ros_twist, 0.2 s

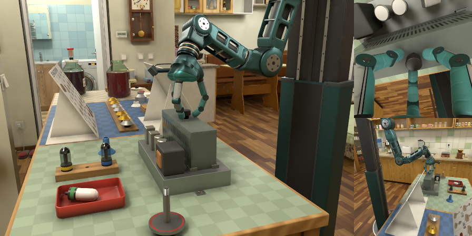R 466 -73 1007, 0 0 -100, -92 -39 0, 36, tips 0 -26 152, 23 14 152, -22 13 152. Base. Camera 1023 585 1215, -60 -76 -25, -78 63 -2

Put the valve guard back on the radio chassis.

twist: {linear: {x: 0.000, y: 0.000, z: 0.077}, angular: {x: 0.00, y: 0.00, z: 0.00}}
gripper: {position: 0.067}
thumb: {thumb_x: 0.000, thumb_y: -0.052, thumb_z: 0.002}
index: {index_x: 0.046, index_y: 0.028, index_z: 0.002}
middle: {middle_x: -0.046, middle_y: 0.028, middle_z: 0.002}
cmd_vel: {linear: {x: 0.000, y: 0.000}, angular: {z: 0.00}}
